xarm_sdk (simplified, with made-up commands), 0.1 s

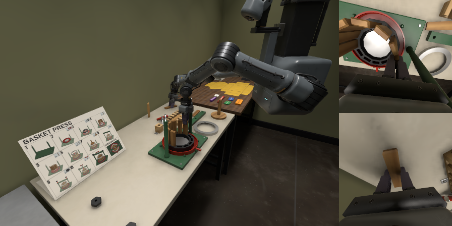R 623 -584 15, 22 14 -97, -54 84 0, 29. L 494 -39 144, -1 0 -100, -50 -86 0, 11. Base. Camera 516 904 664, 7 -90 -44, -100 -7 -2
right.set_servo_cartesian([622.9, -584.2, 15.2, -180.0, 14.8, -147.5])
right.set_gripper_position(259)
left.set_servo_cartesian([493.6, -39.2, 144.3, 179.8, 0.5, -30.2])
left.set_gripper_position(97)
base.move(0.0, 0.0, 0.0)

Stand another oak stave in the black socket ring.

right.set_servo_cartesian([622.8, -584.3, 15.2, -179.9, 14.9, -147.5])
right.set_gripper_position(0)
left.set_servo_cartesian([493.4, -39.1, 143.3, 179.8, 0.4, -30.2])
left.set_gripper_position(214)
base.move(-0.1, -0.1, 0.0)
